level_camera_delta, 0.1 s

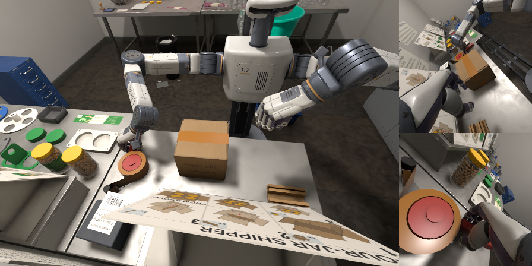R -316 613 436, -2 100 5, -100 -2 4, 35, tips 14 21 124, 21 71 125, 4 72 125, -12 73 122, -28 73 109. L 182 386 345, 0 100 1, 99 0 -12, 21, tips 15 -22 124, 15 -72 125, 6 -43 75, -10 -40 66, -21 -39 60. Base. Camera 635, -4 76 64, 100 5 0

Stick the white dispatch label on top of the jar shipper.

R500492500500500500493t501506500i500496500m500495500r500494500l500495500 L500500500500500500499t500500500i500500500m500500500r500500500l500500500 B500500500
